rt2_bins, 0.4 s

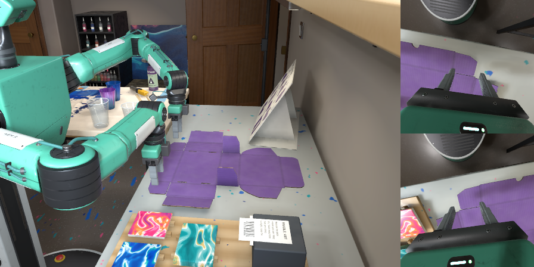R 493 -19 58, 0 6 -100, 0 100 6, 60. L 495 300 60, 0 -6 -100, 1 100 -6, 60. Base. Camera 749 -879 598, -13 90 -41, 99 13 -2

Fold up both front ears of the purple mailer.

0 128 128 109 130 128 128 117 128 129 109 127 128 128 117 128 128 128
